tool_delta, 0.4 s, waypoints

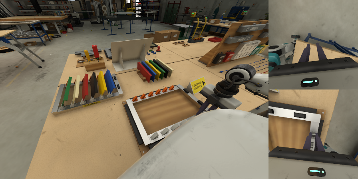R 366 435 262, -3 100 -2, 36 -1 -93, 15. L -470 320 -16, 0 100 0, -74 0 68, 29. Base. Head -34 43. Camera 488, 0 68 73, 100 0 0

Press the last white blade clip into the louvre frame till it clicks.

R500500503500500500514 L500500500 B500500500 E501500
